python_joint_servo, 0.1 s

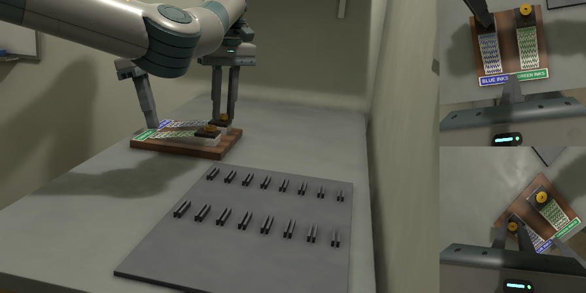R joints 72 14 -67 77 -112 103 147, 689 -57 66, 0 0 -100, -100 1 0, 25. L joints 97 19 -114 119 -114 62 -107, 530 -6 35, 25 -17 -95, -57 -82 0, 0. Torso joints 784. Base. Camera 292 -1109 338, 33 89 -30, 94 -33 6
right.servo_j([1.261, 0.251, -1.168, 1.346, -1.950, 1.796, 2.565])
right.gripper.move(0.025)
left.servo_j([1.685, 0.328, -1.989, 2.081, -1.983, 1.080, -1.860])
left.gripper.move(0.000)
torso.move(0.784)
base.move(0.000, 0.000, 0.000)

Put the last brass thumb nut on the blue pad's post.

right.servo_j([1.254, 0.244, -1.158, 1.340, -1.958, 1.811, 2.694])
right.gripper.move(0.000)
left.servo_j([1.683, 0.327, -1.992, 2.078, -1.985, 1.080, -1.860])
